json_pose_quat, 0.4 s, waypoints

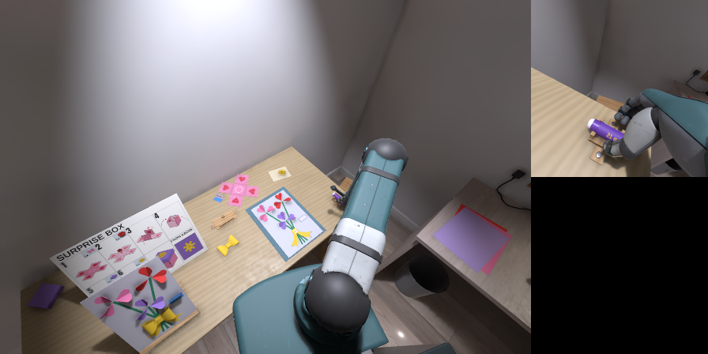R 495 -388 42, 34 11 -93, 34 -94 1, 42, tips 15 18 124, 21 75 125, 4 76 125. Base. Camera 13 152 962, 61 -17 -78, -28 -96 0
{"arm": {"position": [0.495, -0.388, 0.042], "rotation": [0.027, -0.968, -0.173, -0.180], "gripper": 0.042, "thumb": [0.015, 0.018, 0.124], "index": [0.021, 0.075, 0.125], "middle": [0.004, 0.076, 0.125]}, "base": [0.000, 0.000, 0.000]}

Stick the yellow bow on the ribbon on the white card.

{"arm": {"position": [0.495, -0.388, 0.090], "rotation": [0.026, -0.968, -0.172, -0.179]}}
